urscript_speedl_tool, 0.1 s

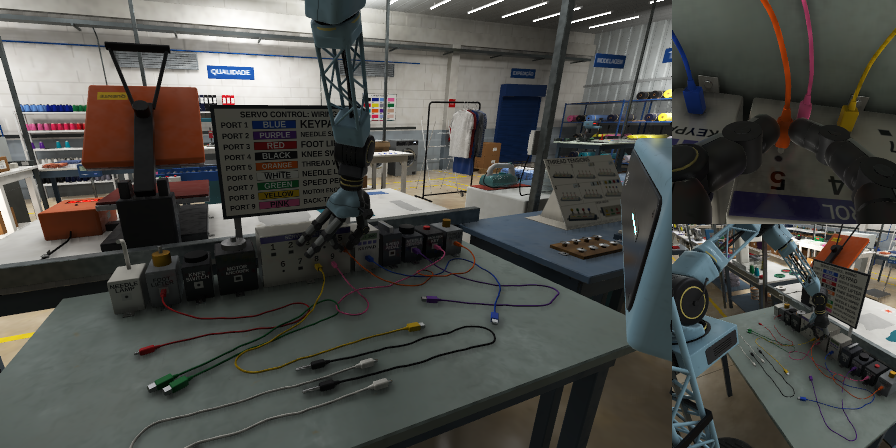R 23 336 875, -9 98 16, -90 -1 -43, 6, tips 0 -15 175, 30 124 158, 0 14 177, -30 126 156. Camera 451, 0 30 95, 100 1 0

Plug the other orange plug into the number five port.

speedl(in_tool([-0.030, -0.007, 0.005, 0.00, 0.00, 0.00]), a=5)
rq_move(255)
set_thumb([0.000, 0.000, 0.000])
set_index([0.000, 0.000, 0.000])
set_middle([0.000, 0.000, 0.000])
set_ring([0.000, 0.000, 0.000])
